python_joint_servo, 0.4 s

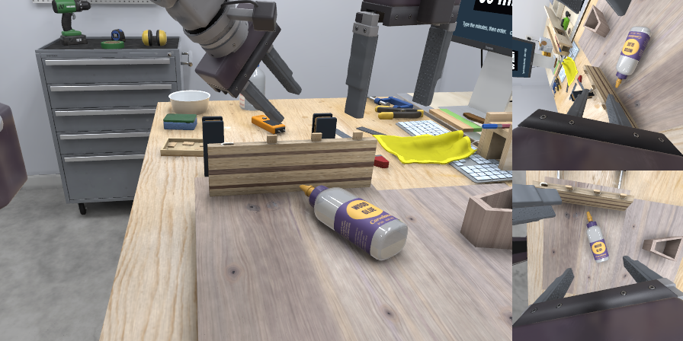R joints 29 54 46 3 81 -97, 506 -423 294, 2 6 -100, 92 -39 -1, 110. L joints -58 56 68 -61 37 1, 503 -261 265, 71 -14 -69, -68 14 -72, 40. Torso joints 840. Camera -14 -595 438, 73 54 -43, 60 -80 2
right.servo_j([0.514, 0.945, 0.799, 0.060, 1.407, -1.691])
right.gripper.move(0.110)
left.servo_j([-1.011, 0.973, 1.193, -1.064, 0.642, 0.018])
left.gripper.move(0.040)
torso.move(0.840)

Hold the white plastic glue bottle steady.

right.servo_j([0.508, 0.987, 0.717, 0.066, 1.449, -1.742])
left.servo_j([-1.021, 0.985, 1.180, -1.112, 0.617, -0.027])
